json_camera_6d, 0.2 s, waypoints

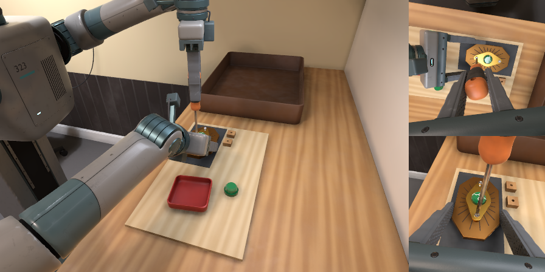R -18 23 705, 26 8 96, 95 16 -27, 88. L -21 -108 607, 2 82 58, 3 -58 82, 33. Base. Camera 1256, -2 -81 -58
{"right": {"position": [-0.018, 0.023, 0.705], "rotation": [0.174, -0.984, 0.033, 0.950, 0.159, -0.268], "gripper": 0.088}, "left": {"position": [-0.021, -0.108, 0.607], "rotation": [-0.999, 0.000, 0.037, 0.030, -0.578, 0.815], "gripper": 0.033}, "base": [0.000, 0.000, 0.000]}

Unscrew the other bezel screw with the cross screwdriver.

{"right": {"position": [-0.018, 0.023, 0.705], "rotation": [0.175, -0.984, 0.034, 0.950, 0.159, -0.269], "gripper": 0.078}, "left": {"position": [-0.021, -0.106, 0.606], "rotation": [-0.807, -0.330, 0.490, 0.591, -0.478, 0.650], "gripper": 0.000}, "base": [0.000, 0.000, 0.000]}
